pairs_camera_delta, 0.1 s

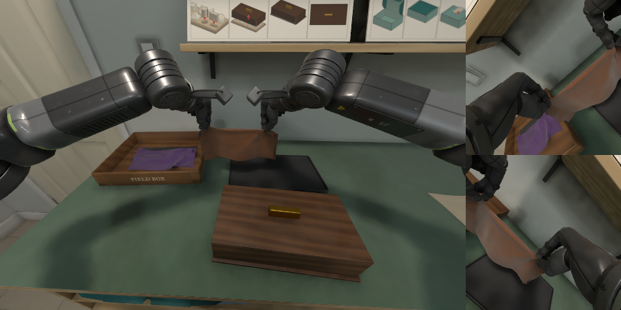R 104 -91 482, 0 59 81, -23 -79 58, 0, tips 15 34 124, 23 45 124, 6 43 124, -10 43 56, -22 42 51. L -86 -93 481, -1 58 81, -18 80 -57, 0, tips 20 -39 123, 20 -53 126, 5 -36 119, -10 -43 56, -22 -42 51. Base. Head 0 26. Camera 412, 0 -81 -59

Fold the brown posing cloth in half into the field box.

R: position x=+2 y=+0 z=+0 rotation rx=+0.0 ry=+0.0 rz=+0.0 thumb thumb_x=+4 thumb_y=+29 thumb_z=-13 index index_x=-4 index_y=-12 index_z=-6 middle middle_x=-2 middle_y=-11 middle_z=-7 ring ring_x=+0 ring_y=+0 ring_z=+0 little little_x=+0 little_y=+0 little_z=+0 | L: position x=+1 y=+0 z=+0 rotation rx=+0.0 ry=-0.1 rz=+0.1 thumb thumb_x=-1 thumb_y=-25 thumb_z=-12 index index_x=-1 index_y=+17 index_z=-7 middle middle_x=-1 middle_y=+3 middle_z=-2 ring ring_x=+0 ring_y=+0 ring_z=-1 little little_x=+0 little_y=+0 little_z=+0 | base forward=+1 left=+57 turn_left=+0.4
